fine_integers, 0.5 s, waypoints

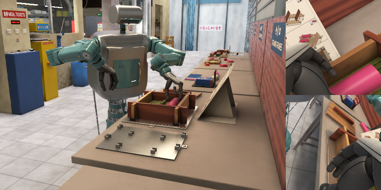R 492 -303 147, 0 0 -100, -19 98 0, 24, tips 15 27 124, 21 66 125, 4 66 125. L 655 -3 89, 20 -22 -96, -80 -61 -3, 29, tips 14 -14 125, 15 -72 125, 6 -45 63. Base. Camera 1740 -884 456, -82 52 -25, 54 84 0
49230,-30290,14674,-2942,31270,50,2402,1541,2729,12414,2142,6625,12488,392,6637,12513,65458,-344,8866,26903,-13396,4193,2942,1387,-1409,12453,1462,-7220,12542,627,-4481,6311,0,0,0

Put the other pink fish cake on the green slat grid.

49275,-30222,14688,-2943,31269,45,2386,1527,2674,12412,2146,6631,12486,397,6596,12511,61561,8517,12458,26913,-13447,4155,3905,1450,-931,12455,1461,-8372,12545,627,-4400,7404,16,56,-8
